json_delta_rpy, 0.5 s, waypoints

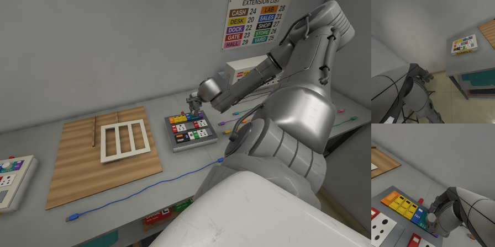R 445 -589 83, 1 3 -100, 80 -60 -1, 22, tips 15 32 135, 25 70 136, 7 70 136, -11 44 69. L 406 561 310, 0 0 -100, -100 0 0, 104, tips 9 10 133, 25 -112 135, 6 -113 135, -11 -113 131. Base. Head -52 46. Camera 101 -64 642, 42 -55 -72, -79 -61 0

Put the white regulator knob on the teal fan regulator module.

{"right": {"position": {"x": -0.2, "y": 0.4, "z": -12.9}, "grip": 0.20, "thumb": {"thumb_x": 0.0, "thumb_y": 1.2, "thumb_z": -0.2}, "index": {"index_x": 0.0, "index_y": -0.4, "index_z": -0.1}, "middle": {"middle_x": 0.0, "middle_y": -0.5, "middle_z": -0.1}, "ring": {"ring_x": 0.0, "ring_y": 0.0, "ring_z": 0.1}}, "left": {"position": {"x": -0.1, "y": 0.1, "z": 0.0}, "rotation": {"roll": -0.1, "pitch": 0.0, "yaw": 0.0}}, "base": {"forward": 0.0, "left": 0.1, "turn_left": 0.0}, "head": {"pan": 0.1, "tilt": 0.0}}
